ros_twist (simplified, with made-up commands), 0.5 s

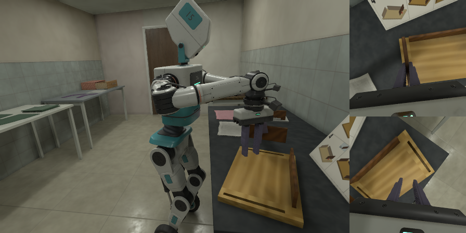R 480 -360 979, 0 0 -100, -77 -64 0, 36. L 526 -90 967, 26 -2 -97, -5 -100 0, 10. Base. Camera 511 -1020 1321, -44 85 -30, 90 44 -5

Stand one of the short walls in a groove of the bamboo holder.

right_twist: {linear: {x: 0.000, y: 0.000, z: 0.000}, angular: {x: 0.00, y: 0.00, z: 0.00}}
right_gripper: {position: 0.036}
left_twist: {linear: {x: 0.002, y: 0.021, z: -0.106}, angular: {x: 0.01, y: 0.10, z: 0.00}}
left_gripper: {position: 0.000}
cmd_vel: {linear: {x: 0.000, y: 0.000}, angular: {z: 0.000}}
